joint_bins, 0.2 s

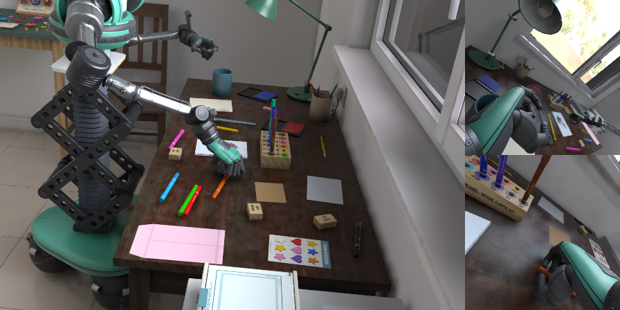R joints 39 70 -61 95 35 -40 58, 506 -399 -4, 0 0 -100, 98 -22 0, 3, tips 17 32 106, 18 58 108, 7 44 72, -10 40 64, -21 39 58. L joints -23 24 32 116 113 -70 6, 353 259 196, -1 -99 -17, -100 1 0, 14, tips 17 -26 107, 18 -67 108, 6 -44 74, -10 -40 66, -22 -39 59. Torso joints 261. Base. Camera 538 -1815 780, -1 90 -44, 100 5 8

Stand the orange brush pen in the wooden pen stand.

128 128 128 128 128 128 128 7 128 128 128 128 128 128 128 128 128 128 128 128 128 128 128 128 128 128 128 128 128 128 37 128 128 128 128 128 128 128 128 128 128 128 128 128 128 128 128 128 128 128
